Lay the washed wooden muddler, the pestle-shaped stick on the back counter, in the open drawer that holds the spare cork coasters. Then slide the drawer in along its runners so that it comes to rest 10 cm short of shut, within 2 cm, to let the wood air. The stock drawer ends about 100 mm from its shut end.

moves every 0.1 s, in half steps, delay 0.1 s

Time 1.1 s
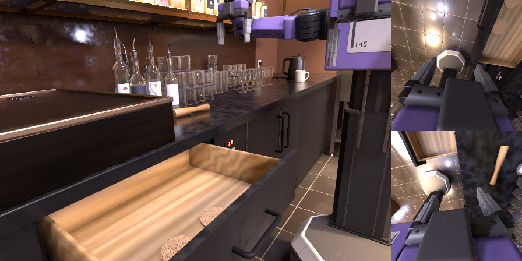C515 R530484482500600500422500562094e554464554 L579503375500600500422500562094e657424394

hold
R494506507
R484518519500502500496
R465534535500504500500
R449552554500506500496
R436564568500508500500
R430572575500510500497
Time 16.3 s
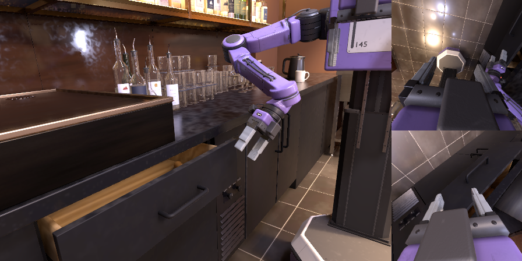C515 R531566421440576476441438449070e534488504 L579503375500600500421500562094e657424395

hold
hold
hold
hold
hold
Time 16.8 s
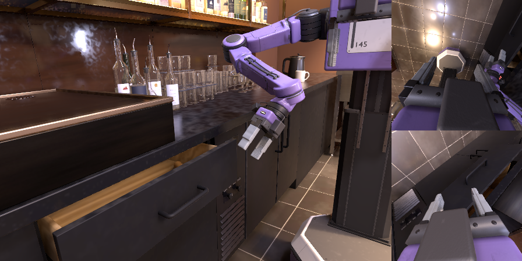C515 R532566421440576476441438449070e534488504 L579503375500600500421500562094e657424395

hold
hold
hold
hold
hold
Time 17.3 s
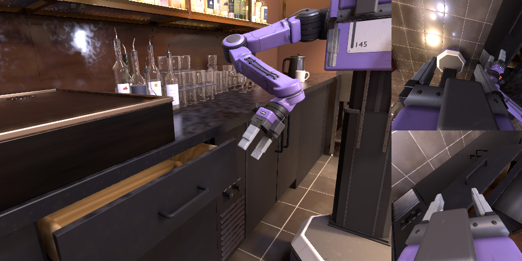C515 R532566421440576476441438449070e534488504 L579503375500600500421500562094e657424395

done
